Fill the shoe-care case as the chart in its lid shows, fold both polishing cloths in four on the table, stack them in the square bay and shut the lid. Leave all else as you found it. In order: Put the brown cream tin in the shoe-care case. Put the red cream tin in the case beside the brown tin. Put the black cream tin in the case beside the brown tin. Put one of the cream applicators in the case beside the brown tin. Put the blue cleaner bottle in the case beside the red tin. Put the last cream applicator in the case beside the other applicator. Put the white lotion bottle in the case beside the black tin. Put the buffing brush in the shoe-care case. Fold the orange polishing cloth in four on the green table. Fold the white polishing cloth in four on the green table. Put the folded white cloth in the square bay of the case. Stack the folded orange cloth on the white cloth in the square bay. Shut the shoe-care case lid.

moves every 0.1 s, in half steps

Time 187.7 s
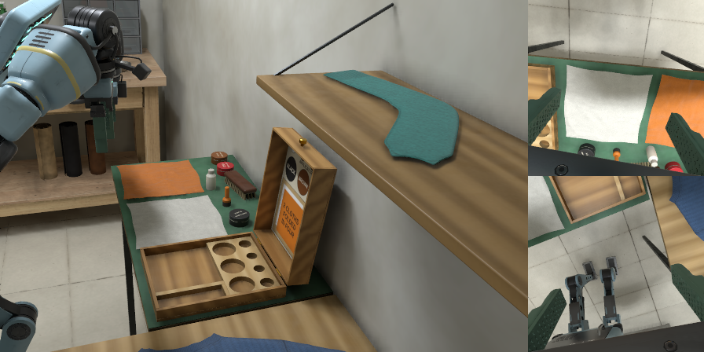C526 R425602491499600500522501402110e394584431 L408627564499600500479499598110e373590631

hold
E500510
E500534
E500562
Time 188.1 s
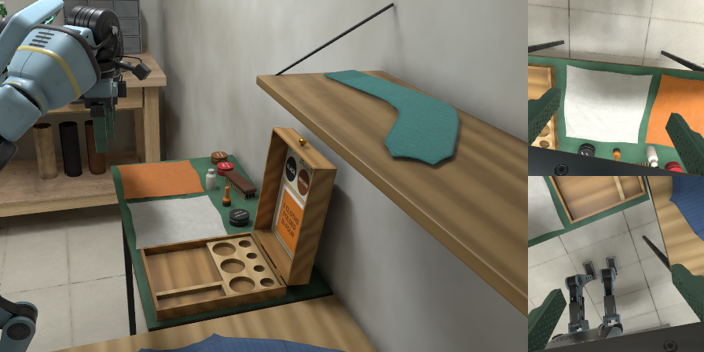C526 R425602491500600501522501402110e394584431 L408627564499600500479499598110e373590631

E500579
E501573
E501548
hold
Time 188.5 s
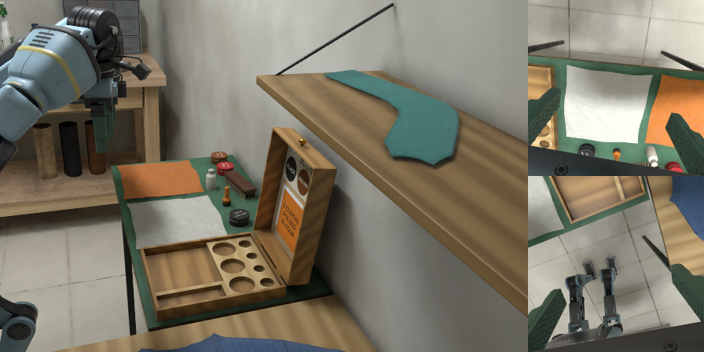C526 R425602491500600501522501402110e394584431 L408627564499600500479499598110e373590631

hold
hold
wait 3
E503499
E521492
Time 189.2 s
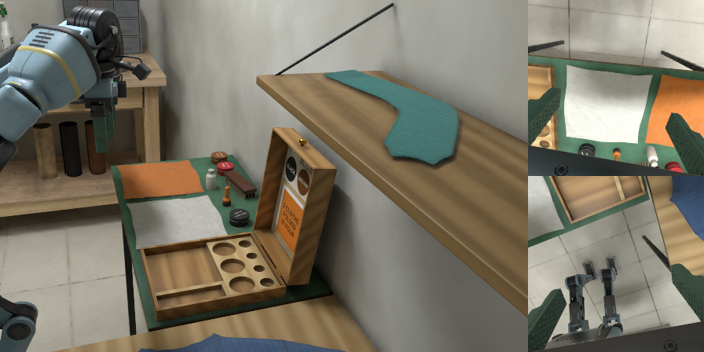C526 R425602491499600500522501402110e394584431 L408627564499600500479499598110e373590631

E550482
E577472
E587468
E575473
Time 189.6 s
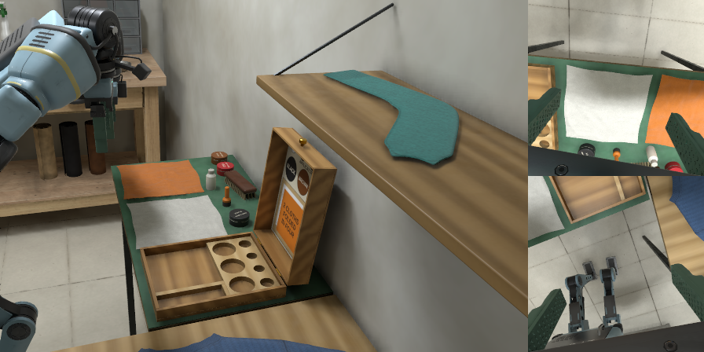C526 R425602491499600501522501402110e394584431 L408627564499600500479499598110e373590631

E547483
hold
hold
hold
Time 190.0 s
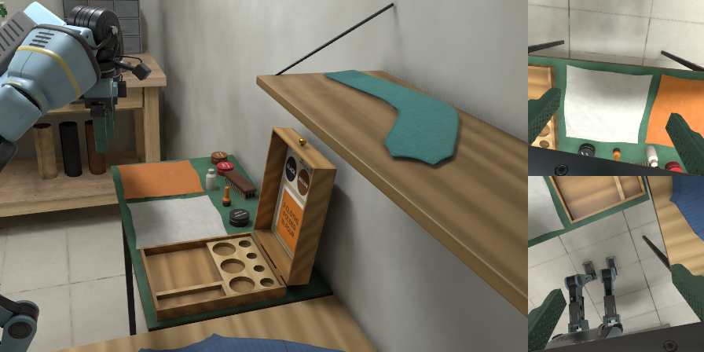C526 R425602491500600500522501402110e394584431 L408627564499600500479499598110e373590631

hold
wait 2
B502500499
B509500494
B521501484
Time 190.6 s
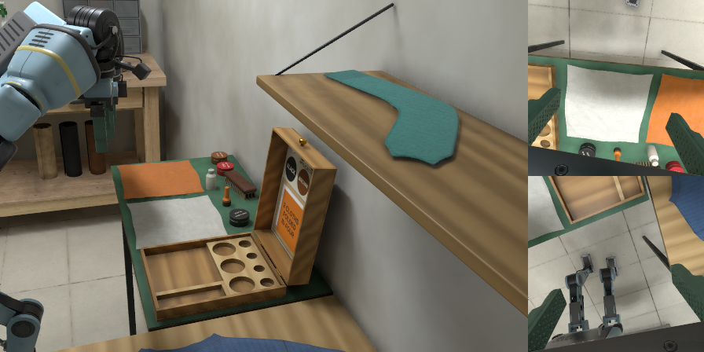C526 R425602491500600501522501402110e395584430 L408627564499600500479499598110e375590631

B535501475
B547501467
B555501461
B559501458
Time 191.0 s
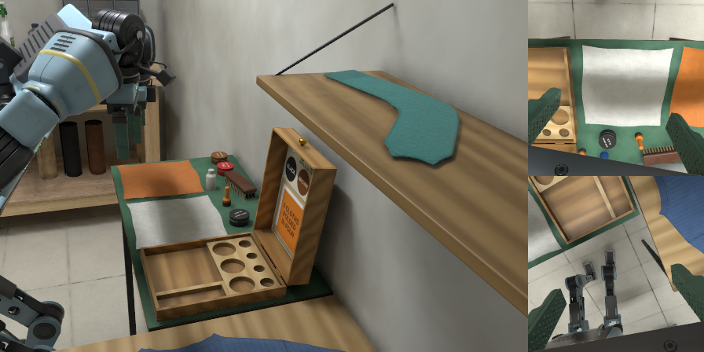C526 R440602484500600501512501401110e403584427 L431627558499600500489500599110e403590628

B561500457
B559500457
B554500460
B548501465
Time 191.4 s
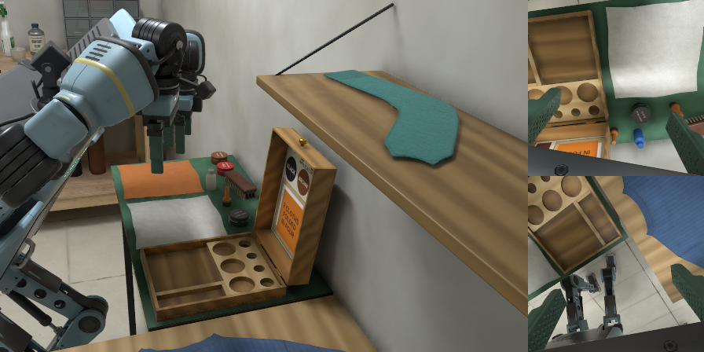C526 R458603473499600501500501400110e415584420 L457627548499600501500499600110e441590619

B538501473
B525500482
B511500492
hold
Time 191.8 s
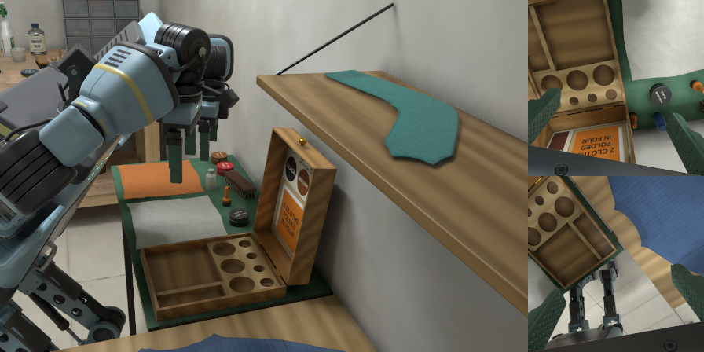C526 R468603465499600501493501400110e420584416 L473627540499600501508499600110e458590614

hold
hold
hold
hold
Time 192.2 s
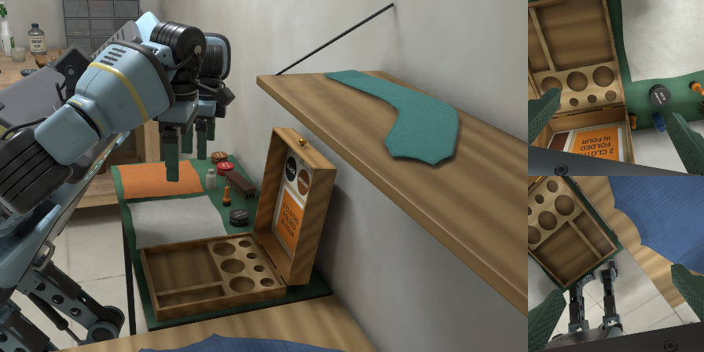C526 R467602466500600501493501400110e420584417 L472627540499600501508499600110e457590614

hold
hold
L499502510500494500500
L498506522501486498500
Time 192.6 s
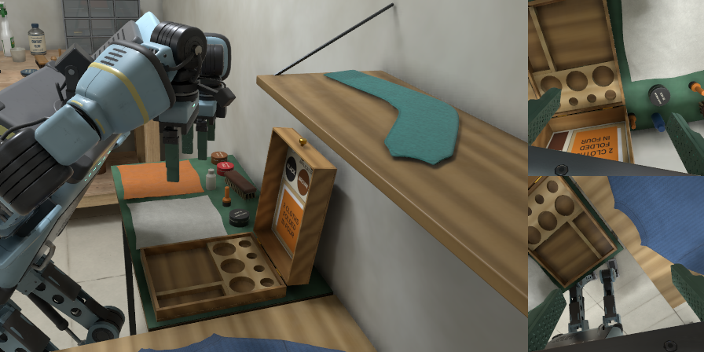C526 R467602465500600501493501400110e420584417 L472627541499600501506499600110e457590615

L494510536499478496500
L493514548499470496496
L492516556497466495500
L492516558498464493500
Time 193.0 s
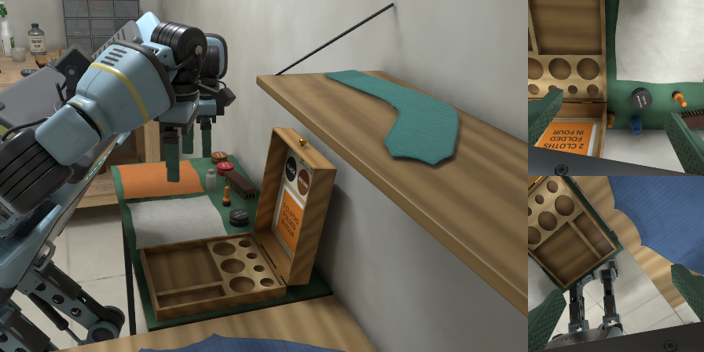C526 R467602465500600501493501400110e420584417 L470630551503600500485501599106e454591626

L491514560498462493500e470502560
L492514558497464495497e467502559
L492516558497464495500e472516561
L491518560497464495500e480530557
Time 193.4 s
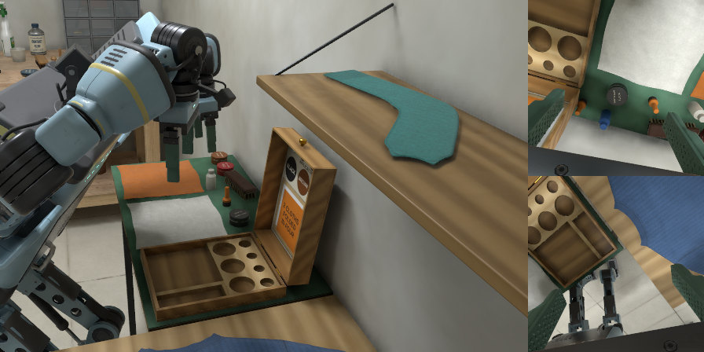C526 R467602465500600501493501400110e420584417 L468633564508600499458504591103e448593639

L491518560495464495500e478534556
L493516560495462495496e468524553
L492516558495462495500
L492516558495464495500
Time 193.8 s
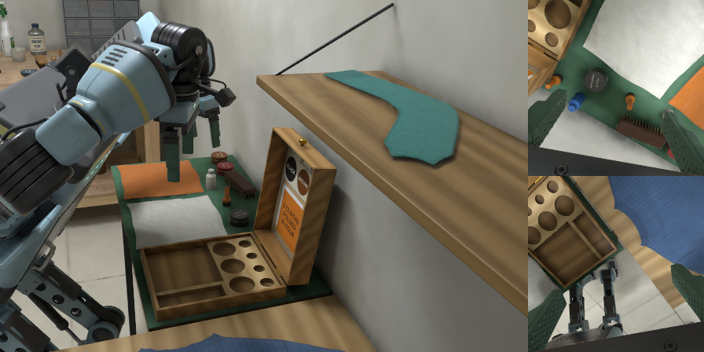C526 R467602466500600501493501400110e420584417 L467637577513599499434509574099e441599651

L492516558495466496500e467538551
L491516560493464496497e463542550
L491516560493464494500
L491516560493464494500
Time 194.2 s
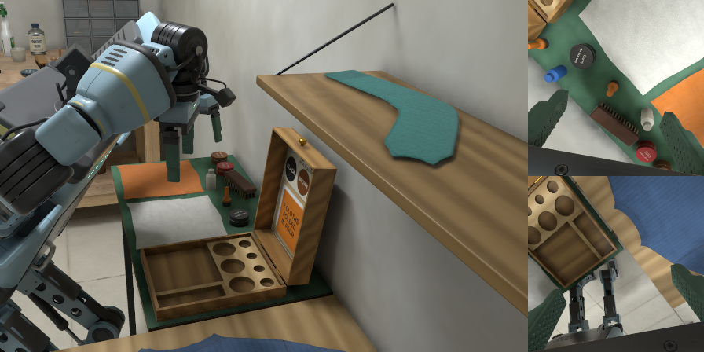C526 R467602466500600501493501400110e420584417 L465641590517598498417516553096e432607663

L492516558493464496500
L492516558493464496497
L494516559491464495500
L492516558491464495500
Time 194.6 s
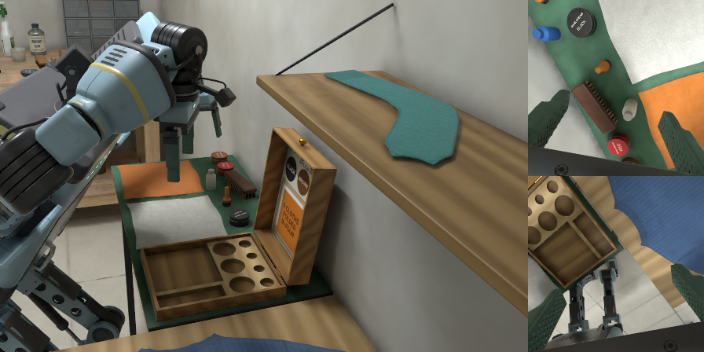C526 R467602465500600501493501400110e420584417 L463644603522598497406522527093e420615671

L491516560491464495500
L491516560491464495496
L494518559491466495500
L494518559489466495500
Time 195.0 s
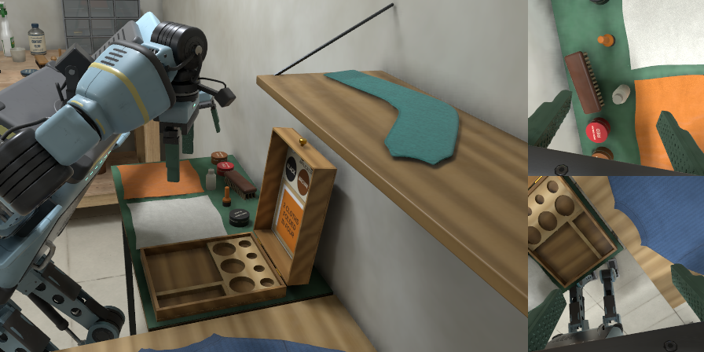C526 R467602466500600501493501400110e420584417 L462648616526596497404526499089e407625677

L494520559489464495500
L494520559489464495497
L496520557489466495500
L498522558487466496500
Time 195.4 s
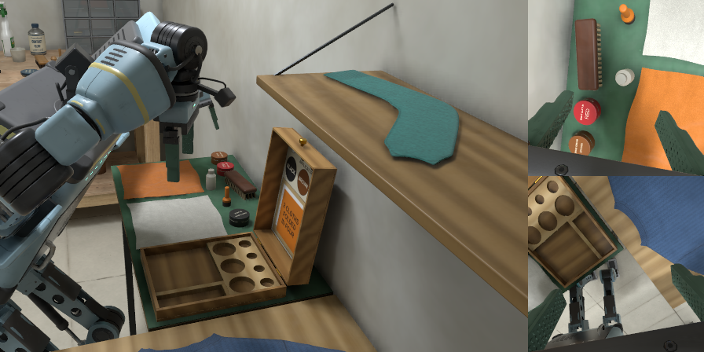C526 R467602466500600501493501400110e420584417 L460652629531595496409529471086e392633680

L502526559487466496500
L505528557487466494497
L505530555487466496500
L507530556487466496500
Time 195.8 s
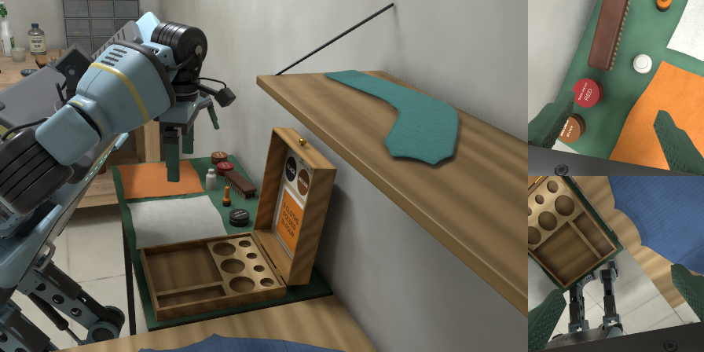C526 R467602465500600501493501400110e420584417 L461659642535593494421527445083e380639679

L509532557485466496500e458522492
L509534555485466496496e465522492
L511536555485466494500e469518491
L513538556485468496500e469516493
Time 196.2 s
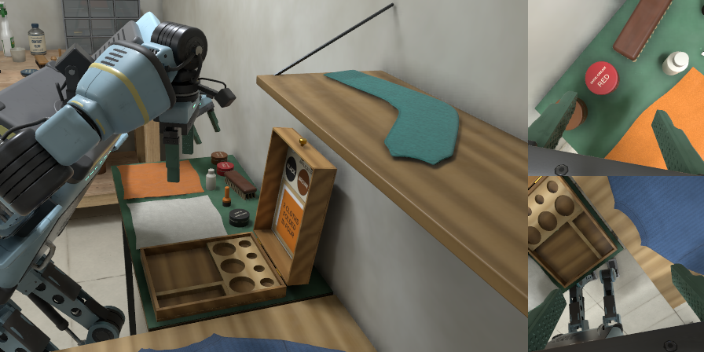C526 R467602465500600501493501400110e420584417 L463665653539592494437522426079e371643678

L513538556485468496500e475514493
L513538556485468496497
L516538554483468495500
L516538554483468495500
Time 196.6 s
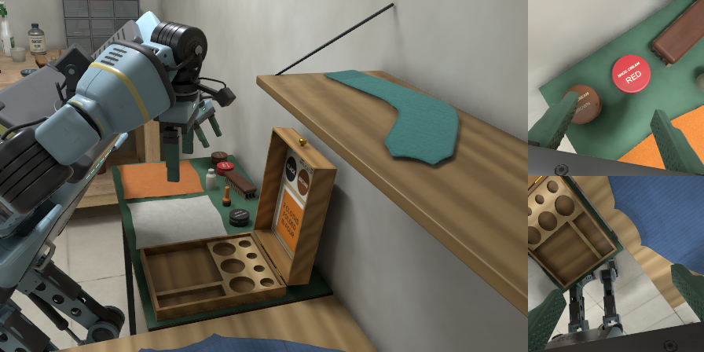C526 R467602466500600501493501400110e420584416 L467675667545589492461512409076e367645676

L514536552483470495500
L512532545484474498500e494510498
L509524534488480499500e502512499
L506516523492486498497e502508499
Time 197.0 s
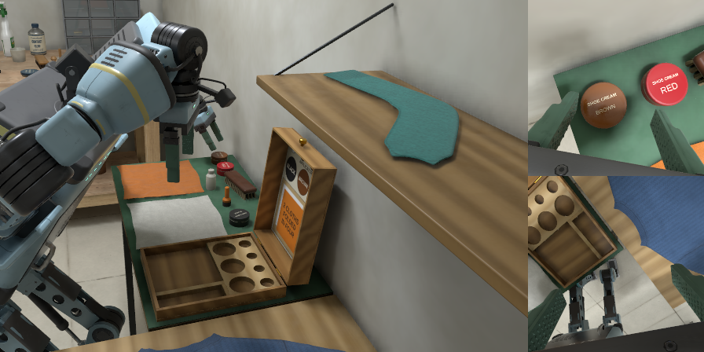C526 R467602465500600501493501400110e420584417 L469682676548587491479501402076e367647676

L503508511497492497497e496498499
L499504504500498500500e500500500
hold
hold
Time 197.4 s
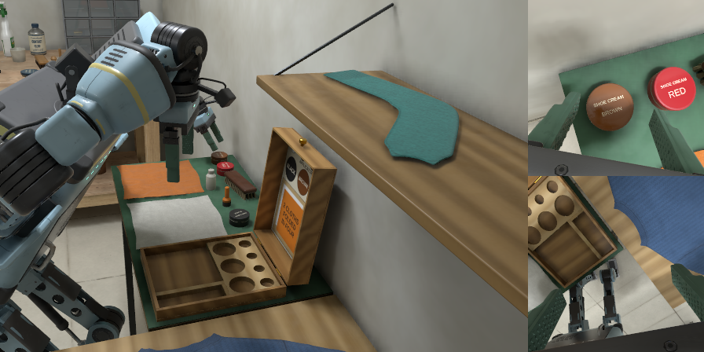C526 R467602465500600501493501400110e420584417 L470683678549587491483500401073e367647676

hold
hold
L504522499
L508546500
L510556501
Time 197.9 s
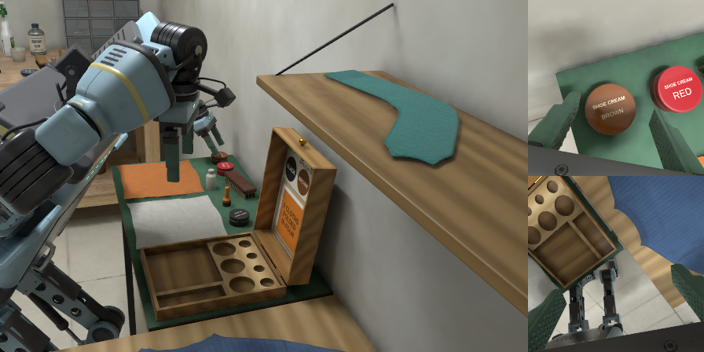C526 R467602465500600501493501400110e420584417 L471688678549587491483500402073e367647676

L510550501
L506528502
L502510501
hold
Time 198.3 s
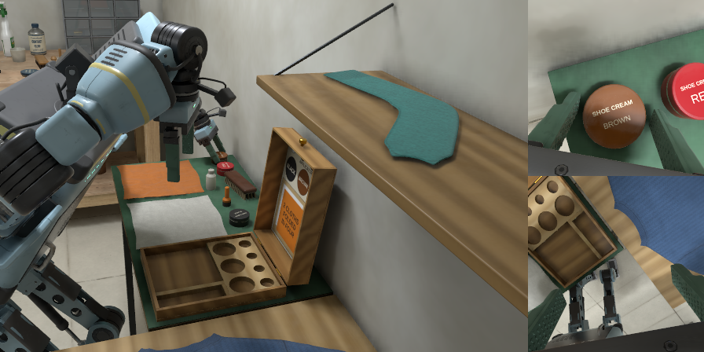C526 R467602466500600501493501400110e420584417 L472695678549587491483500402073e368646676

hold
L500498500500500500495
hold
L500500500500500500495
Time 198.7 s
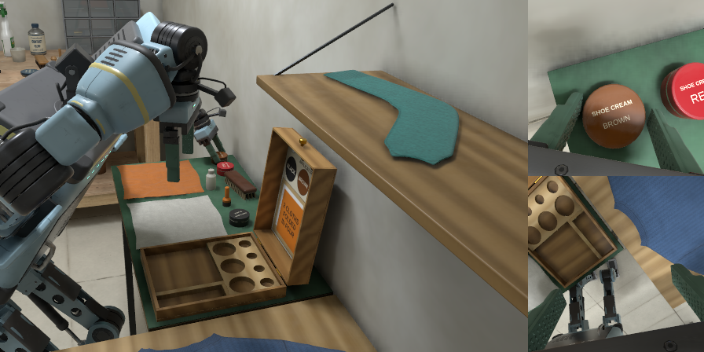C526 R467602465500600501493501400110e420584417 L472694678549587491483500402068e368646676

hold
L500500500500500500495
hold
L500500500500500500495
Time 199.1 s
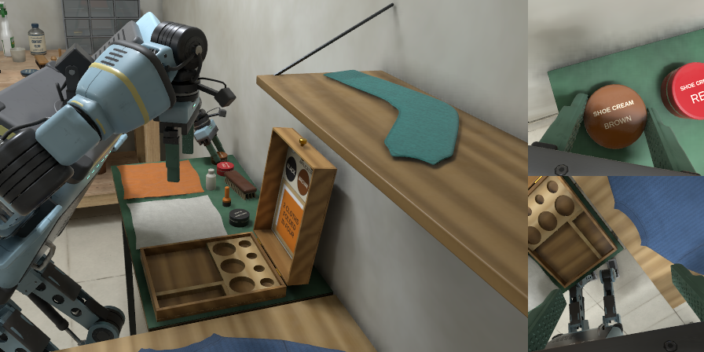C526 R467602466500600501493501400110e420584417 L472695678549587491483500402059e368646676

hold
L500500500500500500495
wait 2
L498482499e499510498
L497460497
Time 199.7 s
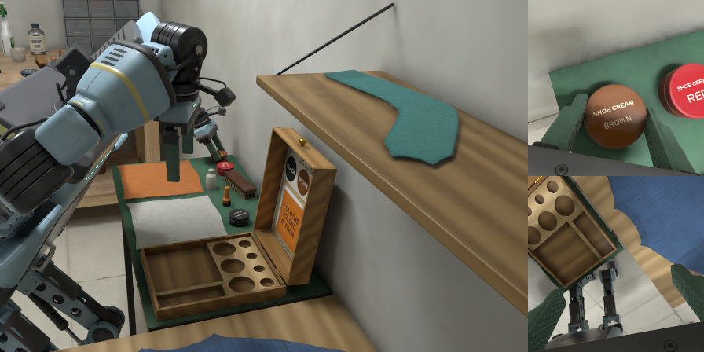C526 R467602466500600501493501400110e420584417 L472692678549587491483500401058e368647676

L494438492
L490426483
L486424463498504499500e496500499
L483436441500506500500e494506498
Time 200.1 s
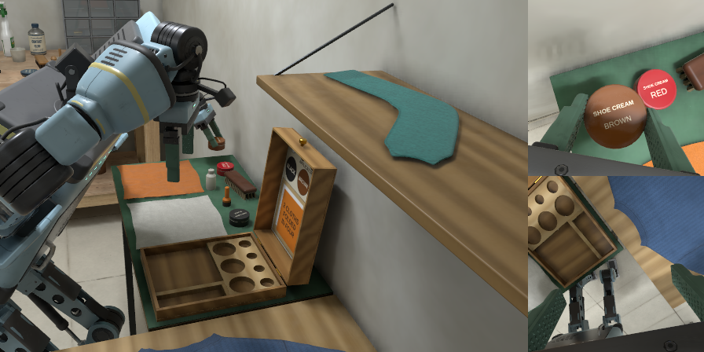C526 R467602465500600501493501400110e420584417 L469676672549587490481500402058e367646676

L482446422500508500500e498502499
L482458408500508500500e504496501
L492472402498510499500e515492504
L502484397498512499500e529490508
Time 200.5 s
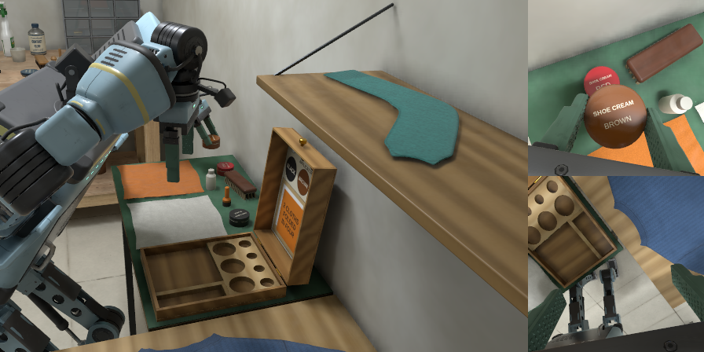C526 R467602465500600501493501400110e420584417 L466668652548587487475500403058e368646677

L511492395500512500500e542484512
L515498394500510500500e550476514
L518502393498510499500e563470512
L518502393498512499500e576468509
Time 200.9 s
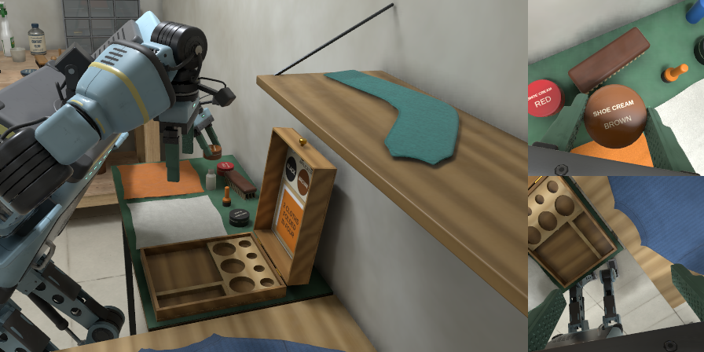C526 R467602466500600501493501400110e420584416 L469668631548587484468500405058e379641679

L518500393500512500500
L518502393500512500500
L518500391500512500500
L518502393498512499500
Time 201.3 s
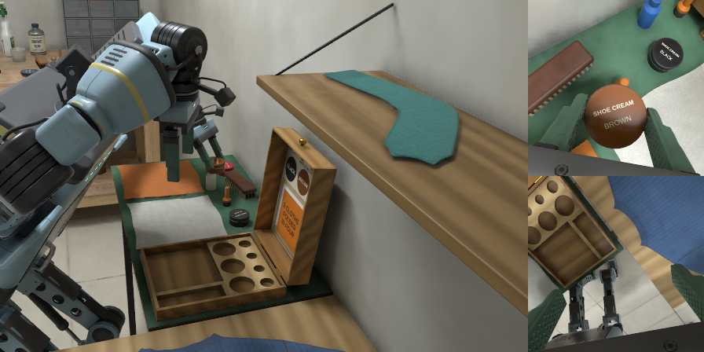C526 R467602466500600501493501400110e420584417 L473669604546587479458500409058e401631679

L518502393498512499500e611454469
L518502393500510500500e616448458
L517500395500510500500
L516502392500512500500
